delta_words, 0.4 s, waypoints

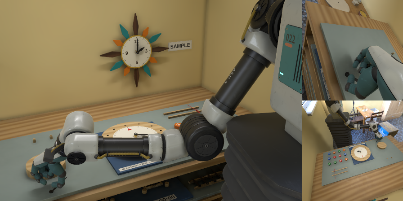R -286 562 759, 0 100 0, -93 0 36, 9, tips 18 30 106, 18 64 108, 7 44 74, -10 40 66, -22 40 59. Base. Camera 590, 0 37 93, 100 0 0

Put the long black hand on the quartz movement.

R right 2 down 23 near 1 tipaway 0 open 1t500500500i500500500m500500500r500500499l500500499 B500500500
